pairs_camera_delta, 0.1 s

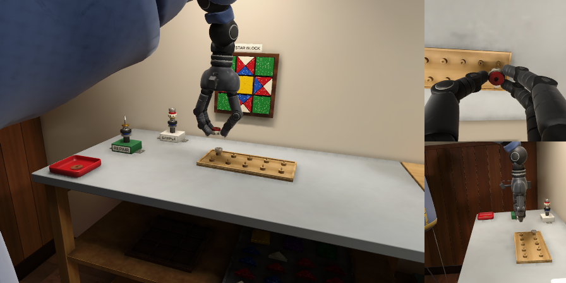R 14 -38 829, -6 95 32, -94 -17 31, 22, tips 0 -23 177, 15 21 178, -15 21 179. Camera 331, 3 -95 -31

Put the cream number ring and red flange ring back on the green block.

position x=-45 y=-32 z=+7 rotation rx=-0.3 ry=-0.1 rz=+0.2 grip=-15 thumb thumb_x=+0 thumb_y=+7 thumb_z=-2 index index_x=+0 index_y=-5 index_z=-2 middle middle_x=+0 middle_y=-6 middle_z=-2
